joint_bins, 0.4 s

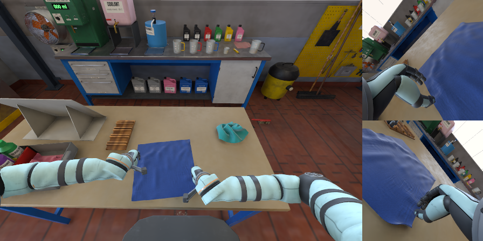R joints 37 36 -80 120 34 -99 115, 317 -61 879, 0 0 -100, 99 17 0, 7, tips 13 31 103, 17 49 105, 3 52 104. L joints 39 59 -73 125 41 -90 118, 375 201 915, -1 0 -100, -99 -11 1, 39, tips 13 -13 104, 18 -65 106, 4 -65 106. Torso joints 372. Base. Head 0 45. Camera 85 1 1504, 69 0 -72, 0 -100 0

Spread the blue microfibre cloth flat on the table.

125 127 124 121 119 137 126 39 128 119 131 128 133 129 128 129 129 128 128 128 128 128 128 128 125 128 128 128 128 128 128 128 128 128 128 128 128 128 128 128
